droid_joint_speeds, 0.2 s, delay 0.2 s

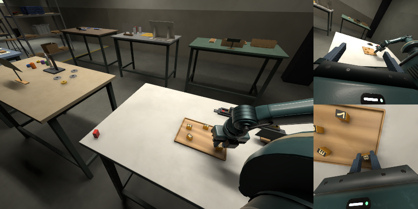R joints 20 104 -53 133 -119 55 79, 292 -419 32, 20 -13 -97, -52 -86 1, 25. L joints -2 59 19 130 -51 52 -32, 368 190 319, 34 -94 -7, -91 -35 21, 110. Torso joints 413. Base. Head -25 38. Camera 107 -37 503, 71 -34 -62, -43 -90 0

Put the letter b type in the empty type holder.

[0.04, 0.07, 0.05, 0.04, 0.11, 0.02, -0.04, 0.83, 0.00, 0.00, 0.00, 0.00, 0.00, 0.00, 0.00, 0.00, 0.000, 0.000, 0.000, 0.00, 0.00, 0.00]
